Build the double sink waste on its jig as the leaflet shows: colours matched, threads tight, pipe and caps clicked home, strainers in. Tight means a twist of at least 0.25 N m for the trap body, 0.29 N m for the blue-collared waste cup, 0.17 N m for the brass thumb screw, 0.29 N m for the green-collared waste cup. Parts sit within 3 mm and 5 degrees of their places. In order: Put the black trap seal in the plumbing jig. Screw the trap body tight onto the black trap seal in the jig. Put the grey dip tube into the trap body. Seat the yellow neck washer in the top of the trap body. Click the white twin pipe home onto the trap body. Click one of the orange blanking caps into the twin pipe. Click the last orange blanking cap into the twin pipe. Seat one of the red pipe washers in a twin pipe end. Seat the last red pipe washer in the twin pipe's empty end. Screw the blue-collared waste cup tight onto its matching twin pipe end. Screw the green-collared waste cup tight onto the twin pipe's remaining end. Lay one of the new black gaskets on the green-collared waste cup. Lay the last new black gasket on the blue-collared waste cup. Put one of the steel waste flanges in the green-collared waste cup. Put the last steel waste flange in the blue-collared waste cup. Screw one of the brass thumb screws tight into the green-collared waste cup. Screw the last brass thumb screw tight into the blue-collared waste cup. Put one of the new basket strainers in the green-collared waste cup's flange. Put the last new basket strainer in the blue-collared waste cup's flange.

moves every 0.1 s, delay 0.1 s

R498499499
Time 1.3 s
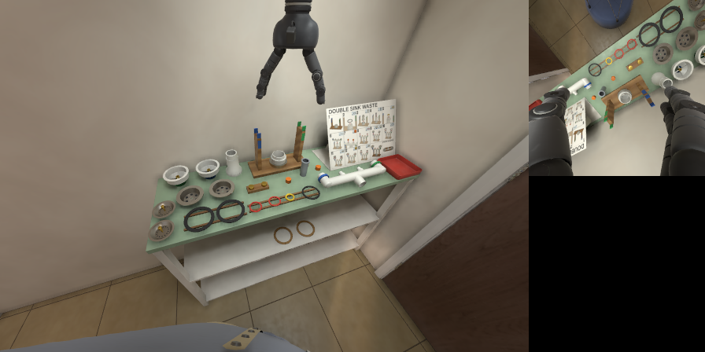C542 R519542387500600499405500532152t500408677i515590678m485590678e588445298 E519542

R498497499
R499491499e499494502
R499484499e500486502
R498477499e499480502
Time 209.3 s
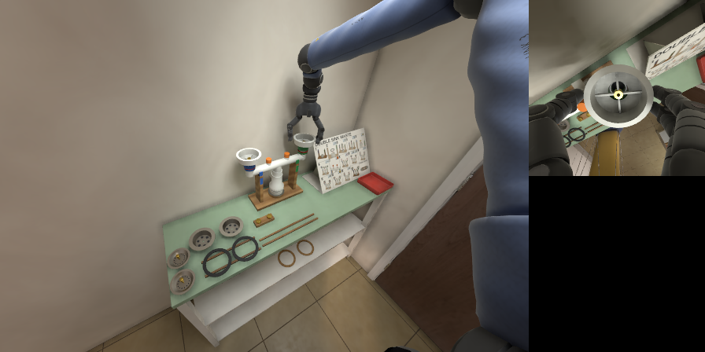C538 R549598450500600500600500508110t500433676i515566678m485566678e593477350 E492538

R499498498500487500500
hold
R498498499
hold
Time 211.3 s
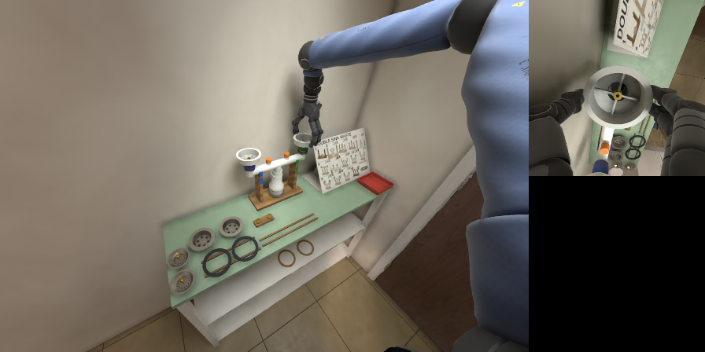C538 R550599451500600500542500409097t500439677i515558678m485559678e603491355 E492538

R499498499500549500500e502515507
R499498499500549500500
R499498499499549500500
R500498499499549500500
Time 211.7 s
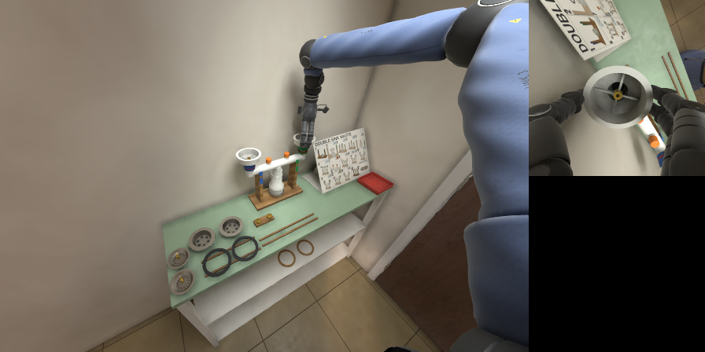C538 R550599451499600500469500405097t500440677i515558678m485560678e606497357 E492538

R499498499499550500500e501513506
R500498499499550500500
R499498499500549500500
R499498499500548500500e502513504
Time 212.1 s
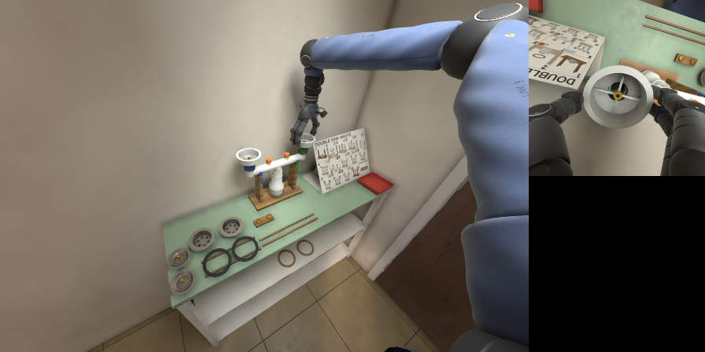C538 R550599450500600500413500451097t500440677i515558678m485560678e609502358 E492538

R499498498499547501500e500510504
R499498498499547501500e499506503
R499498499500547501500e498502502
R499498499500547501500e499503501
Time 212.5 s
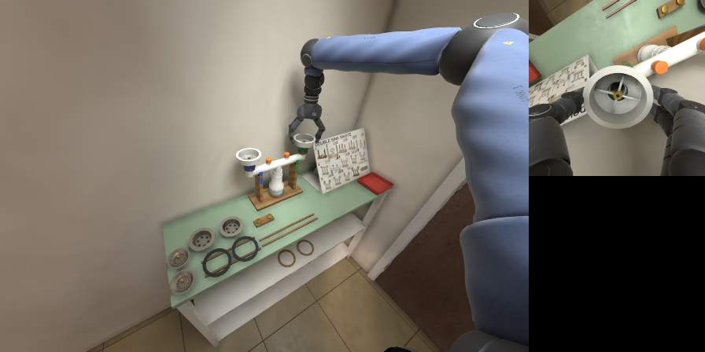C538 R550599450500600500402500520097t500439677i515558678m485559678e610504359 E492538

R499498498500548501500e499504502
R499498499500548501500e499503502
R499498499500547501500e499503502
R499498498500547501500e499503502
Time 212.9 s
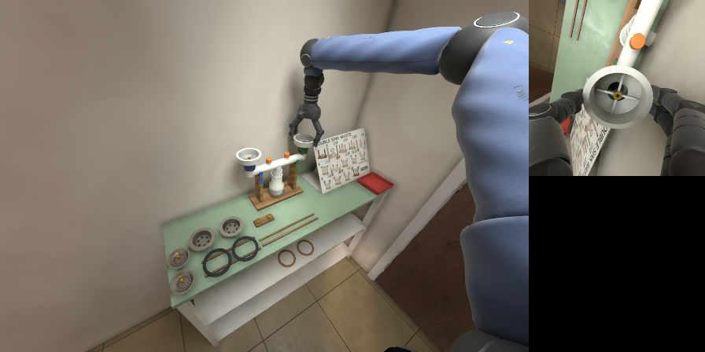C538 R550599450500600500439500580097t500439677i515558678m485559678e610504359 E492538

R499498498501547501500e499502502
R499498499501546500500e499503502
R499498499501532500500
R499498498501513501500
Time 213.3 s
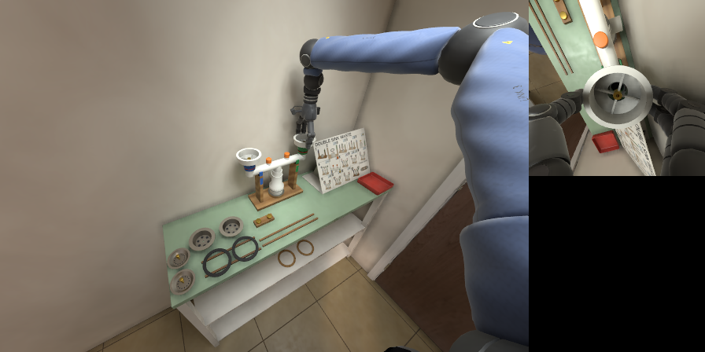C538 R550600450501600500497500600097t500439677i515558678m485559678e610504359 E492538

R500498498501503501500
hold
Rt500508500i500492500m500492500
Rt500504500i500497500m500497500e495497501
R499498499501499500500t500499500i500501500m500501500e494494500
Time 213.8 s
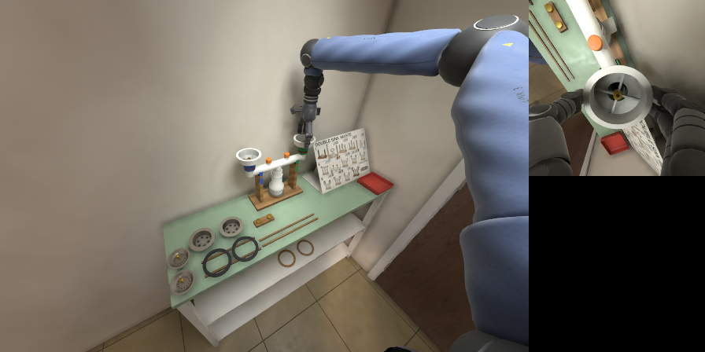C538 R550600449500600500500500600097t500439677i515558678m485559678e610505359 E492538

Rt500498500i500502500m500502500e493491499
R500497498501498499500t500497500i500503500m500503500
R500498498500486500500t500497500i500504500m500504500
R500498499500470500500t500496500i500506500m500505500
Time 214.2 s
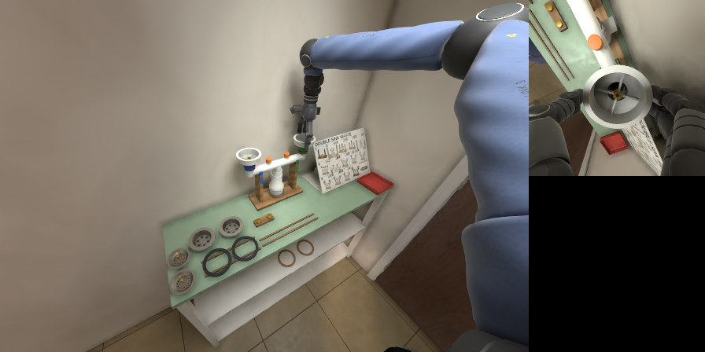C538 R550599450500600500496500600103t500436677i515561678m485562678e609501358 E492538

R499498499501459500500
R499498498501454500500i500503500m500502500
R500498498501451500500e494492500
R499498499500451499500
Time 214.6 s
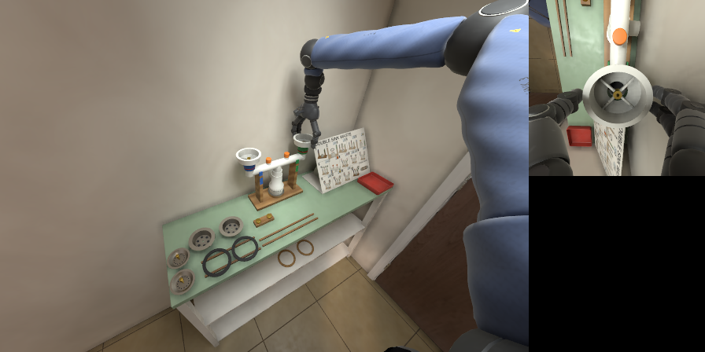C538 R550599450499600500438499579110t500433677i515566678m485566678e608497356 E492538

R499498500500451499500
R500499500500451500500e491491499
R500499500501451500500
R499497499501451500500
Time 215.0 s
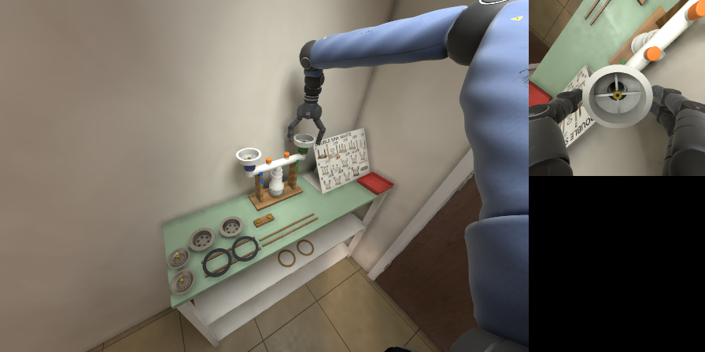C538 R550600450499600500401499516110t500433677i515566678m485566678e605492355 E492538

R499497499500450500500e488489499
R499498499500450500500
R498498500501450499500
R498499499501449499500e484488498
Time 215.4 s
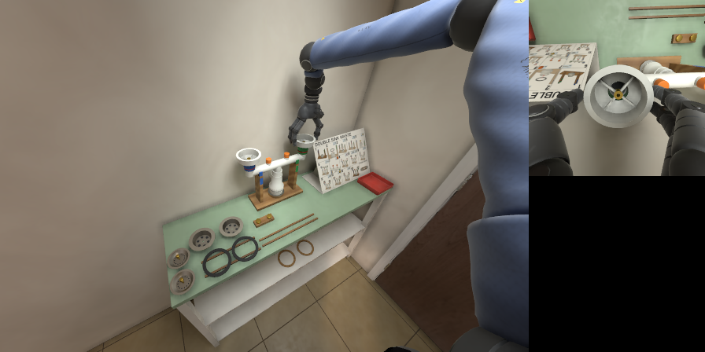C538 R550599450499600499417499444110t500433677i515566678m485566678e601486354 E492538

R498498499500448500500
R498497499500449500500
R499498500501451500500e485488498
R498498499501452500500e488492499
